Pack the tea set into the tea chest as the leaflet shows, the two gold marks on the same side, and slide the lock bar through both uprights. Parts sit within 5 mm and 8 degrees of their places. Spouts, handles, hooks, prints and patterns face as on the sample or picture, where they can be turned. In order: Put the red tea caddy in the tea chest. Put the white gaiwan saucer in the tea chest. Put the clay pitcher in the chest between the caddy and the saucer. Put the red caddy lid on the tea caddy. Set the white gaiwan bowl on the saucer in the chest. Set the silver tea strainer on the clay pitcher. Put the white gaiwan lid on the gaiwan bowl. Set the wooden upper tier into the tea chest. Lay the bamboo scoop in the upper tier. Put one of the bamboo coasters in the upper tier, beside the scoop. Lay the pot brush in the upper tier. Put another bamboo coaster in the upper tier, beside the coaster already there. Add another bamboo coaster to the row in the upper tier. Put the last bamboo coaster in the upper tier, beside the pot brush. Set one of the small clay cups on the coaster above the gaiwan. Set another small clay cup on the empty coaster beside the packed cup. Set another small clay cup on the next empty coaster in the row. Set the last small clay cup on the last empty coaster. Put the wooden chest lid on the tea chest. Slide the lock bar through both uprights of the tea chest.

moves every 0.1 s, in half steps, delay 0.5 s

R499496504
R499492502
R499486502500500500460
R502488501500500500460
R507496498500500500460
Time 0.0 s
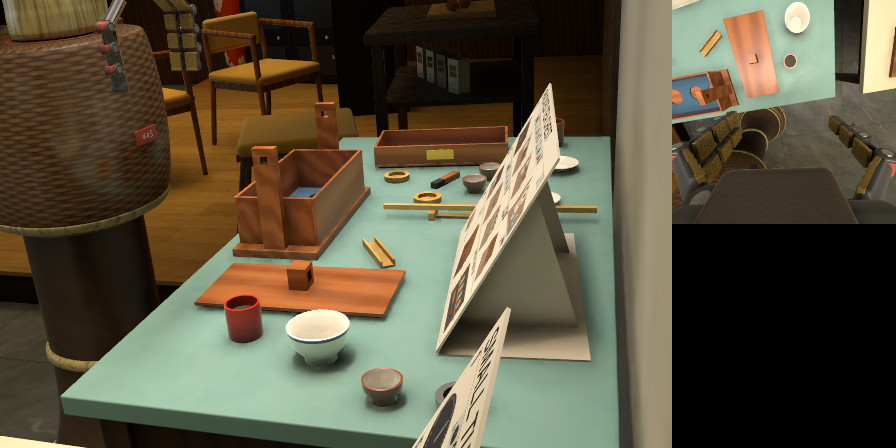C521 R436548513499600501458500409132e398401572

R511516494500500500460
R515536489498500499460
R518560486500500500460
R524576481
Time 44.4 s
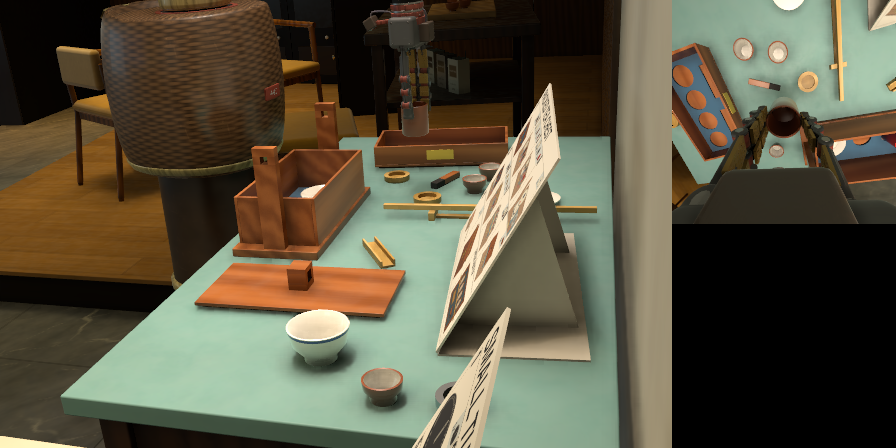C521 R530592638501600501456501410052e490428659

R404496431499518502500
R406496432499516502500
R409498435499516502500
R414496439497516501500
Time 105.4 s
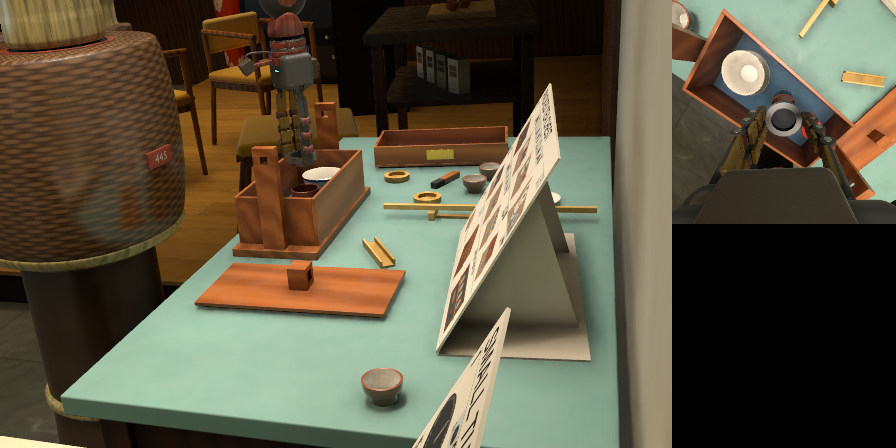C521 R476599598500600500541500409056e453428593

R496520499
R498514499
R498512499
hold
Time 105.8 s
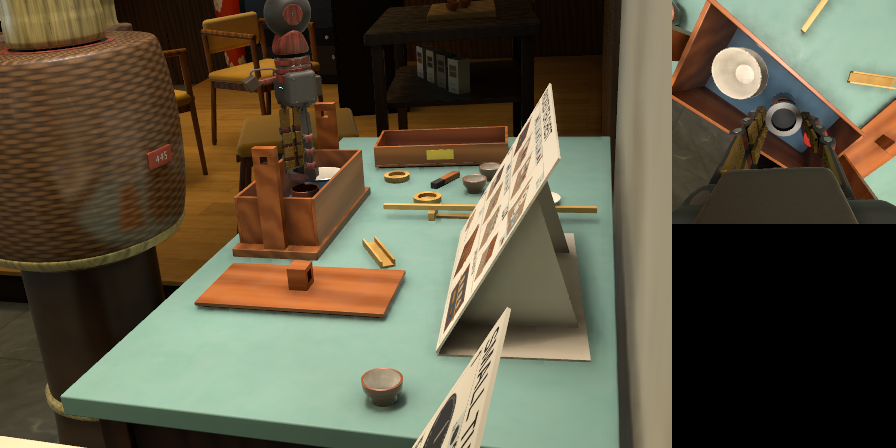C521 R476608599499600499541500409056e457434594

hold
hold
R496498499
R496500499499500502512
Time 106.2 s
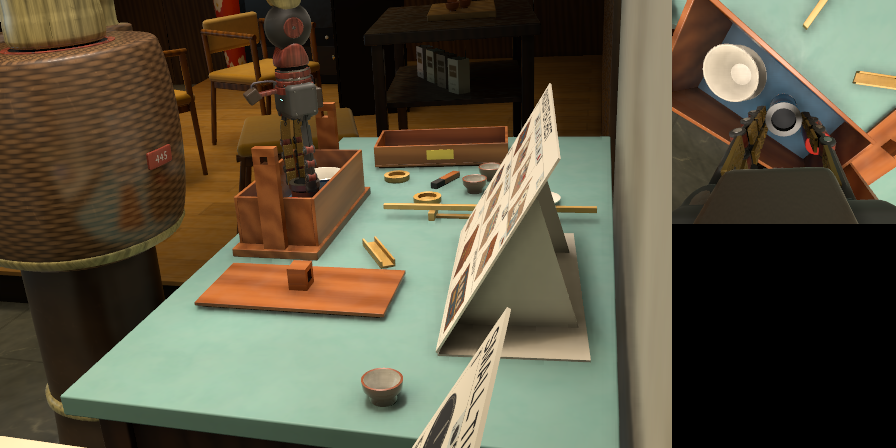C521 R476612599499600499541500409056e460439595

hold
hold
hold
hold
hold
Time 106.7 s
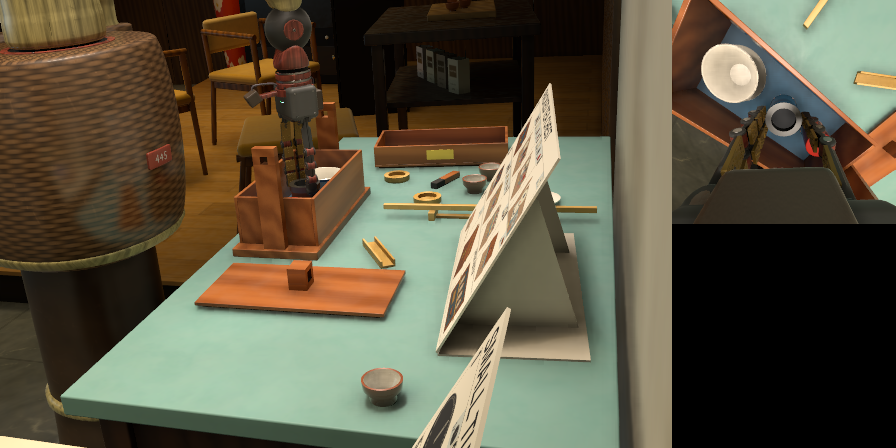C521 R476613599499600500541500409056e460440595

R498494499
R498486499
R498474499
R498454499
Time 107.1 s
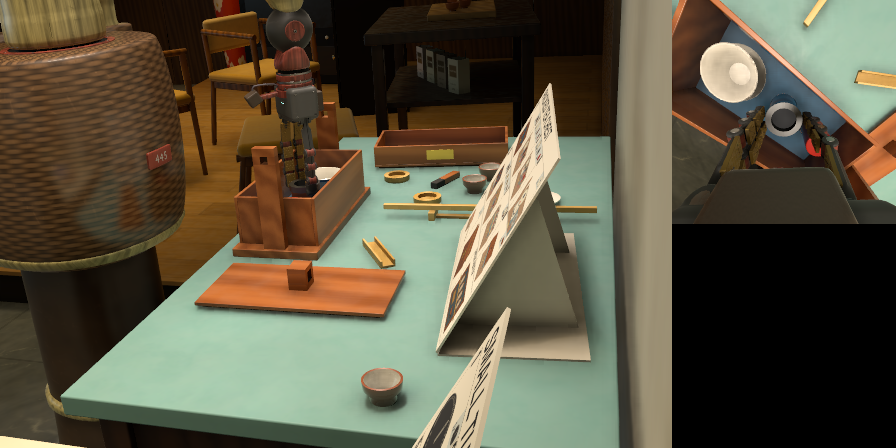C521 R476614598498600499541500409064e461441595

R498436499
R500420500
R498412499
R498410499
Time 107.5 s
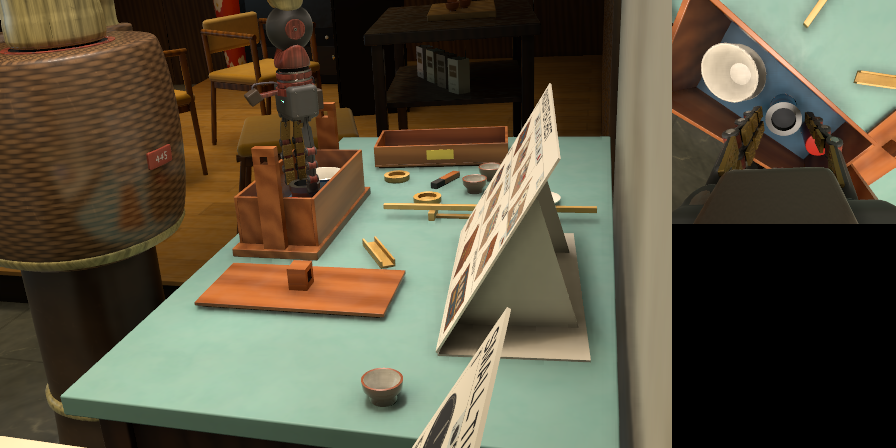C521 R476612599499600499541500409068e460440595

R498410499
R498416499
R498424499
R498444499
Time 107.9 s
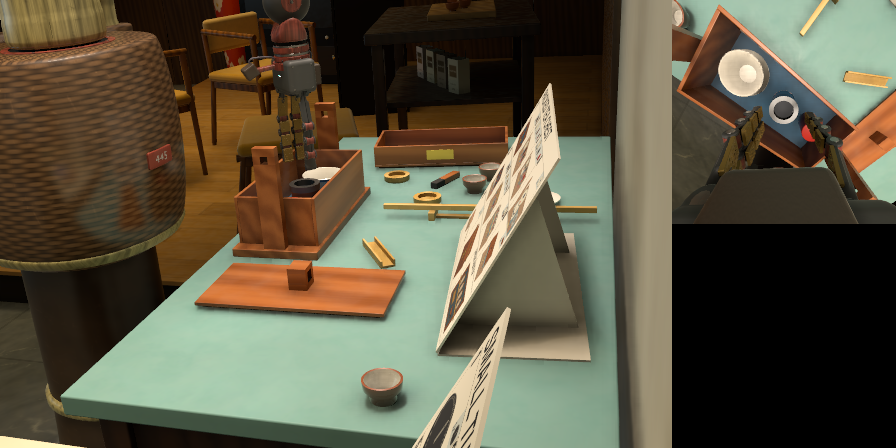C521 R476599599499600499541500409068e454430593

R500464500
R498482499
hold
hold
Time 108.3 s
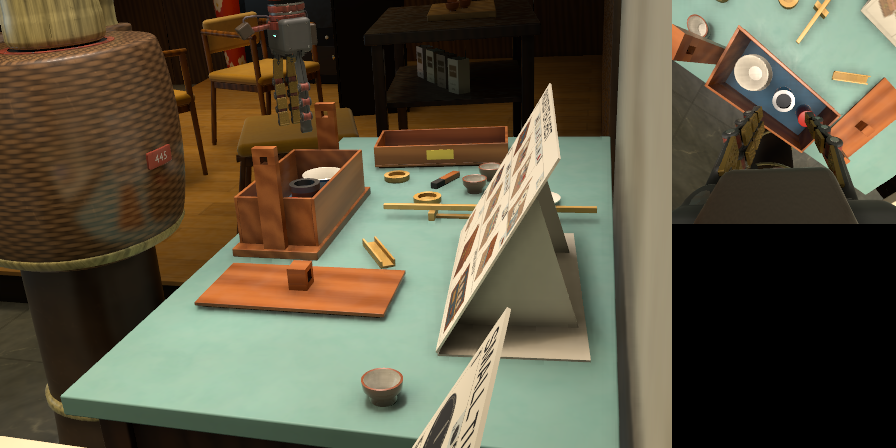C521 R476582599499600499541500409068e443416590

R496498499
hold
hold
hold
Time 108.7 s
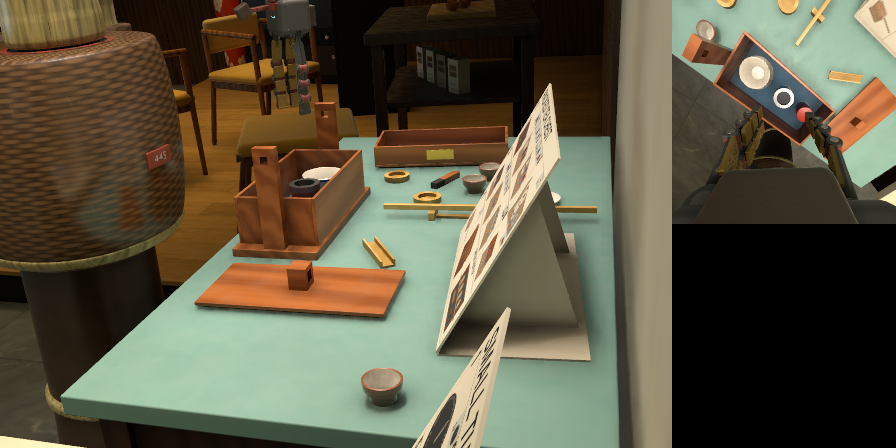C521 R477576599499600499541500409068e438410589

R496498499
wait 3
B500502500
B499509500
B498519500
B496529500
B495537500
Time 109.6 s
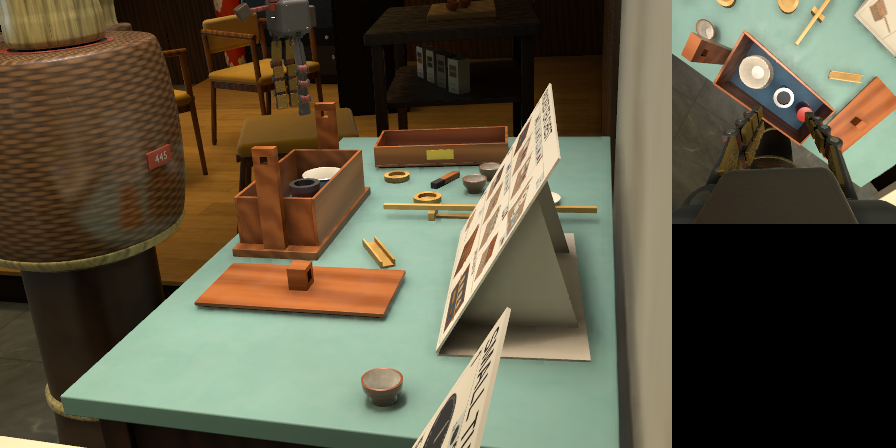C521 R476576599499600499541500409068e438410589

R499498504500500500500 B495544499
B495548499
B495549500
R497496497 B494547500
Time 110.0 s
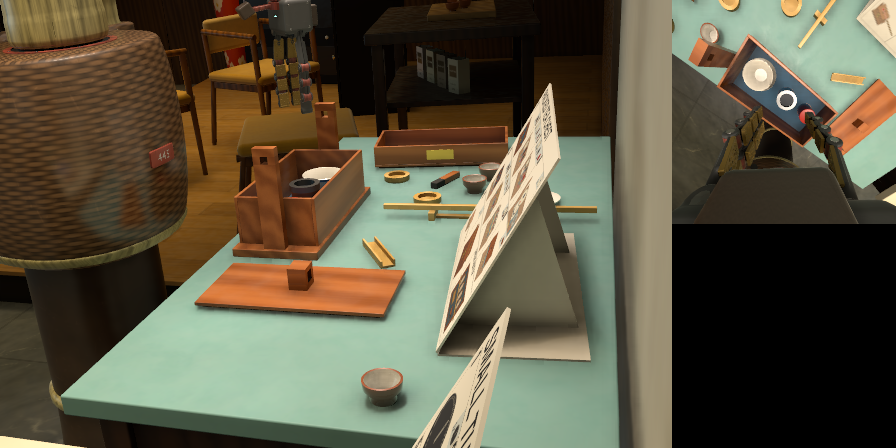C521 R478576602499600500541500409068e439410592

B495543500
B495537500
B497529500
B498520500
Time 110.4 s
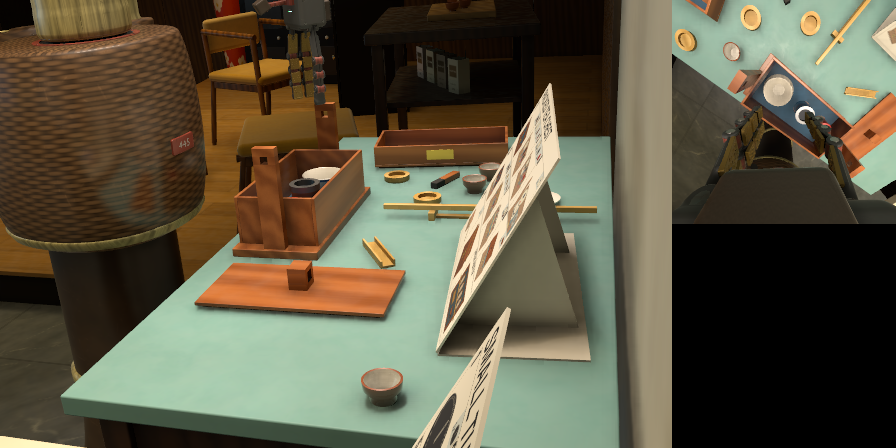C521 R483576621499600499541500409068e444410608

B499510500
hold
hold
hold
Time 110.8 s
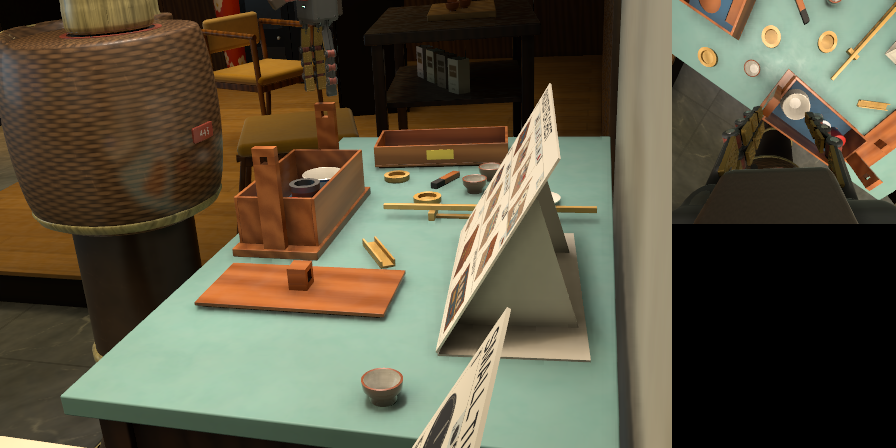C521 R488576637498600499541500409068e449410625

hold
hold
R497488501
R499478497500500500470
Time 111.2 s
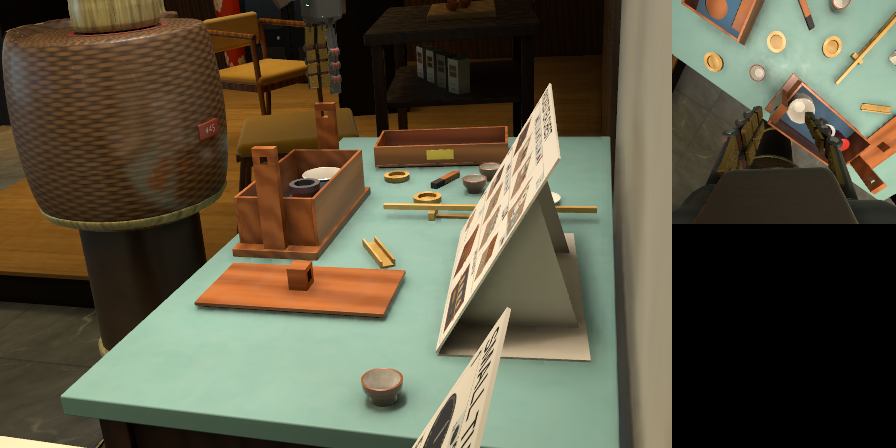C521 R490576640498600499541500409068e451410630

R510466491500502500500
R526464489500504500500
R550482483500508500500
R569506477500512500500
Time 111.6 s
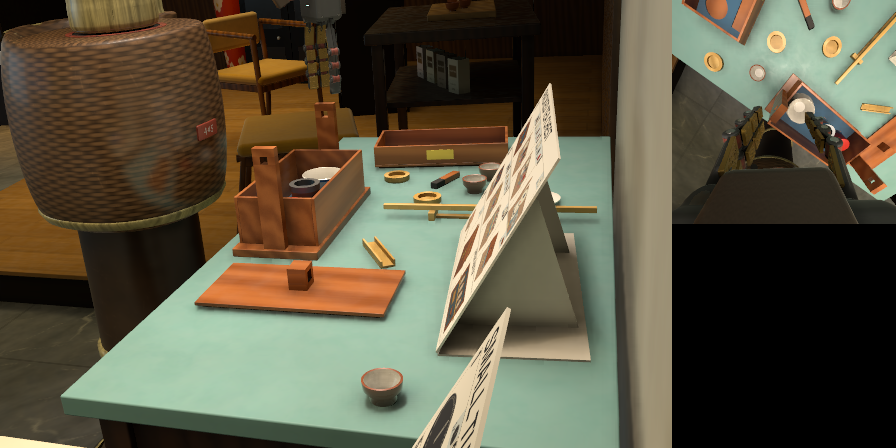C521 R490576640499600499541500409068e451410630

R584530470500514500500
R596540468501514498500
R596546468499514497500
R594546468499514497500
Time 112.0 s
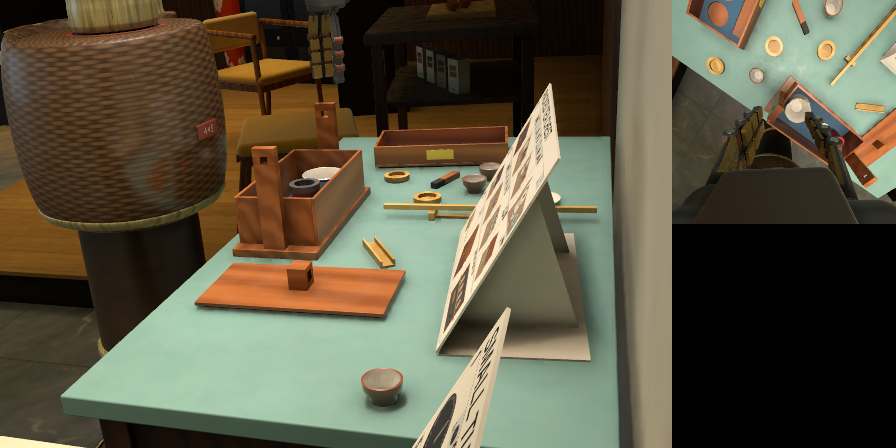C521 R493570638499600500539500408066e449407628

R592544467499514497500
R594544468500514496500
R596546468500514496500
R596546468499514497500
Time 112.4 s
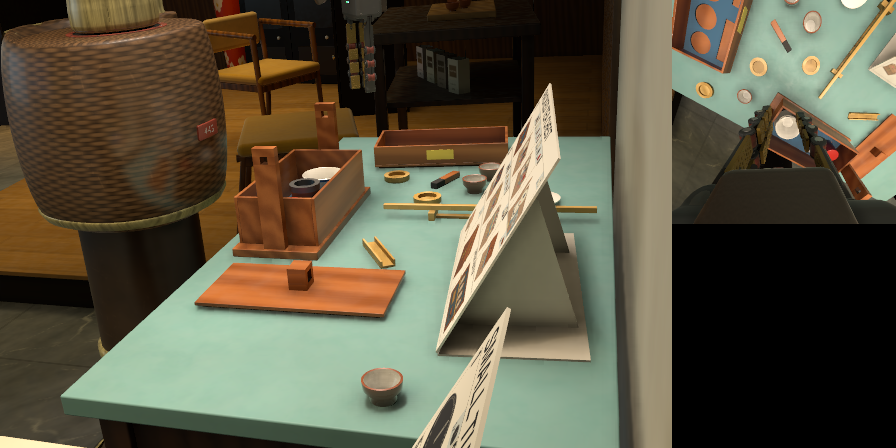C521 R512577633498600500530501405038e460414626

R596546468499514497500
R598544469500514496500
R596546468501516496500
R596544468501516496500
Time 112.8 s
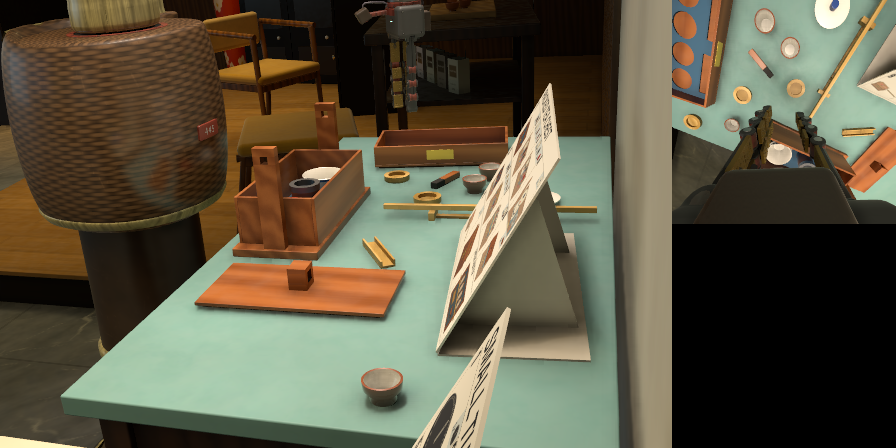C521 R531587626498600500521500402038e475427623

R596544468499514497500
R595544470499514497500
R591544471499514497500
R585540473500514496500
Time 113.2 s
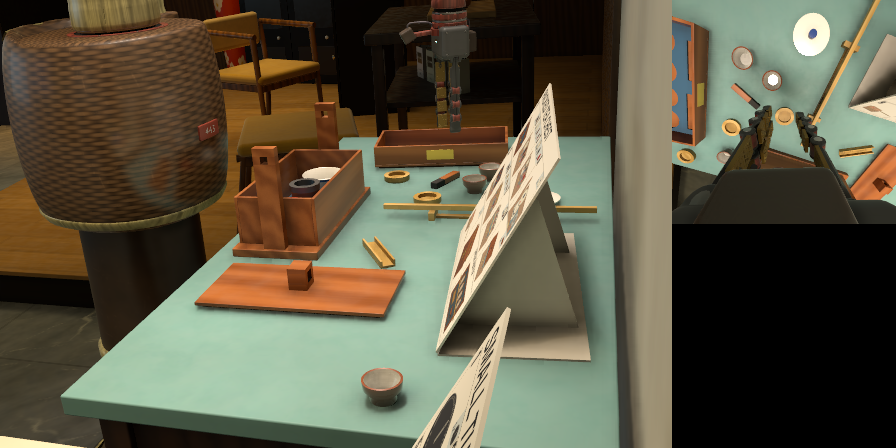C521 R551597620498600500511500401038e487442619

R571534476500510496500
R557524481500508496500
R537514486499506497500
R522506493
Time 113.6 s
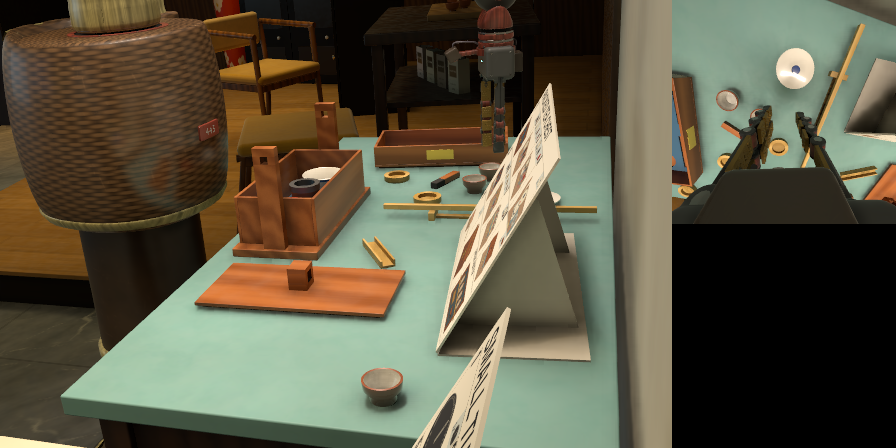C521 R571607613498600500500500400038e497459615

R508502497501502498500
hold
hold
hold
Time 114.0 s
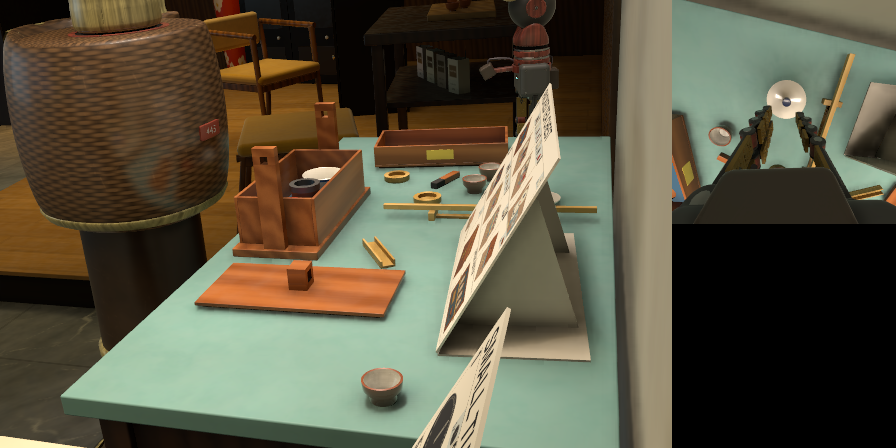C521 R586615609499600500493500400038e503477612

hold
hold
R497494501
hold
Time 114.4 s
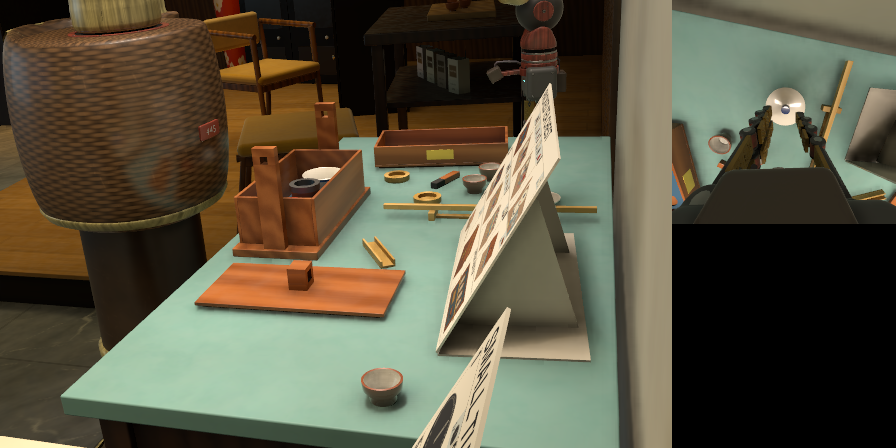C521 R588616608499600500491500400038e504481612

hold
R498494499
hold
hold
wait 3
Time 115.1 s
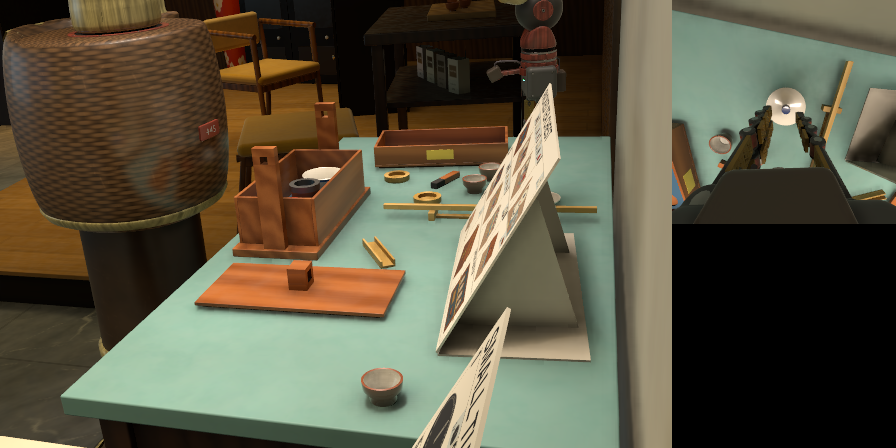C521 R588615608500600500491500400038e504481612

R494504498
R493514497
R491530495
R492540493501500498500
R491544495
R495538496
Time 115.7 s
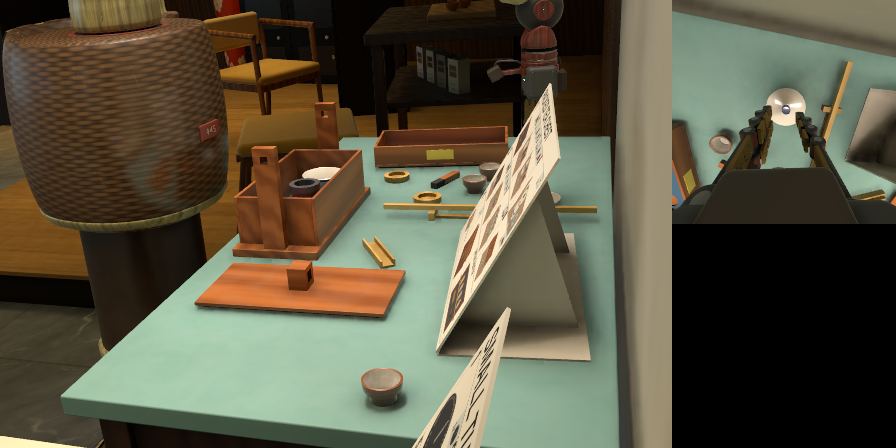C521 R588615608500600500491500400038e504481612

R496528499
R496518499
hold
R496498500
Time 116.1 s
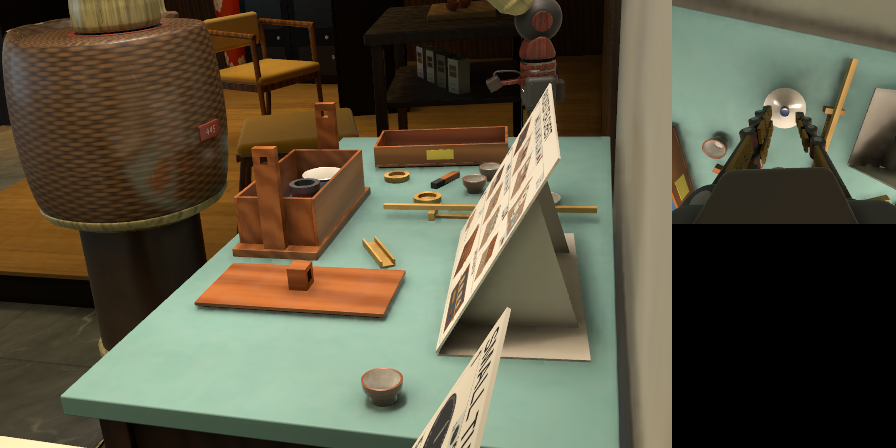C521 R587621608500600500491500400038e505485611

R496496500500500500472
hold
hold
hold
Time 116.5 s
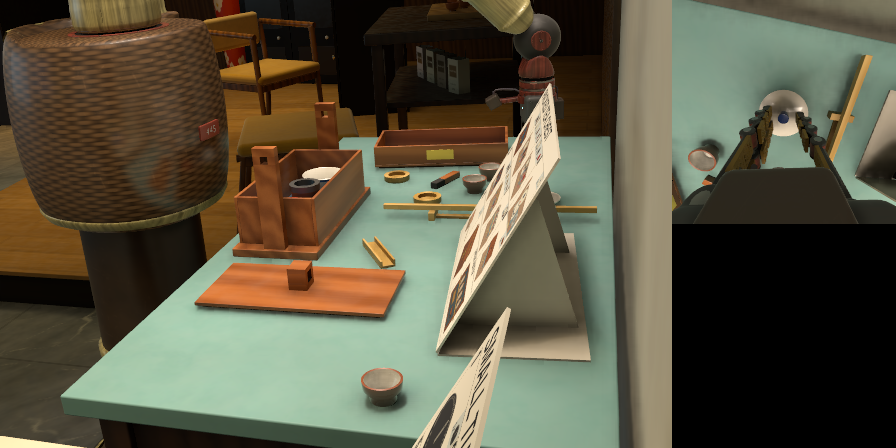C521 R587628607500600500491500400038e505491611

hold
hold
hold
hold
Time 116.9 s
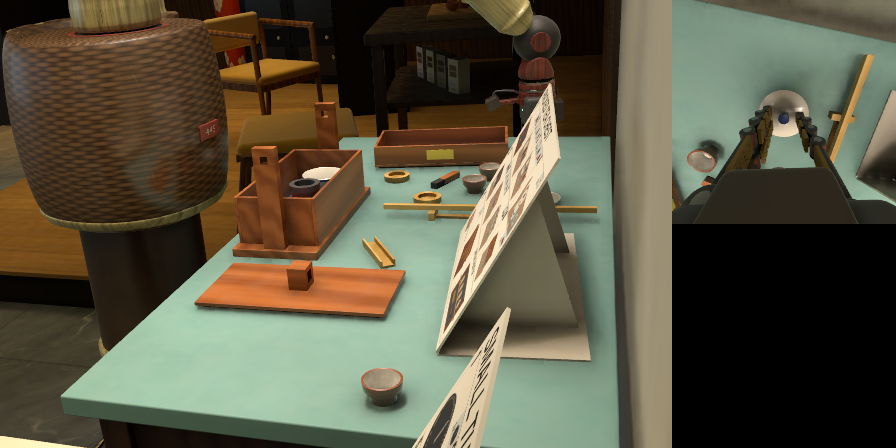C521 R587629607500600500491500400038e505492611

hold
R496496499500500500493
hold
hold
